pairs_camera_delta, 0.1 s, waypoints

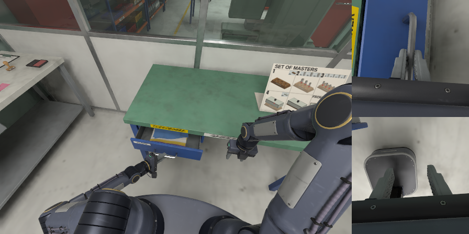R 283 195 707, 0 64 77, 98 14 -11, 54. L -74 242 915, 69 -26 67, -8 90 43, 12. Base. Head 10 50. Camera 1585, 0 -64 -77

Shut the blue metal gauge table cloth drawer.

R: position x=+0 y=+0 z=+0 | L: position x=+12 y=-45 z=+38 rotation rx=-0.2 ry=-0.2 rz=-0.3 grip=-12 | base forward=+0 left=+0 turn_left=+0.0 | head pan=-0.3 tilt=+0.2
